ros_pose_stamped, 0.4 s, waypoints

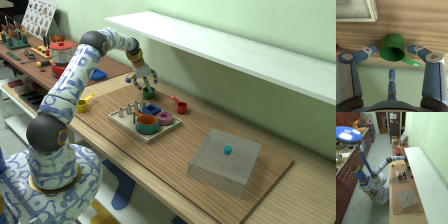R 698 230 931, 39 -9 -92, 49 86 12, 79, tips 0 -48 146, 41 23 147, -41 24 147. Base. Camera -216 -694 1585, 65 55 -52, 68 -73 6
pose: {position: {x: 0.6978, y: 0.2299, z: 0.9309}, orientation: {x: 0.263, y: 0.943, z: 0.008, w: 0.202}}
gripper: {position: 0.0790}
thumb: {thumb_x: 0.0000, thumb_y: -0.0479, thumb_z: 0.1464}
index: {index_x: 0.0409, index_y: 0.0235, index_z: 0.1466}
middle: {middle_x: -0.0412, middle_y: 0.0237, middle_z: 0.1466}
base: {forward: 0.0000, left: 0.0000, turn_left: 0.000}

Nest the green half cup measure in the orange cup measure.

pose: {position: {x: 0.7001, y: 0.2290, z: 0.9063}, orientation: {x: 0.265, y: 0.954, z: -0.023, w: 0.136}}
gripper: {position: 0.0787}
thumb: {thumb_x: 0.0000, thumb_y: -0.0471, thumb_z: 0.1461}
index: {index_x: 0.0416, index_y: 0.0242, index_z: 0.1463}
middle: {middle_x: -0.0409, middle_y: 0.0234, middle_z: 0.1464}
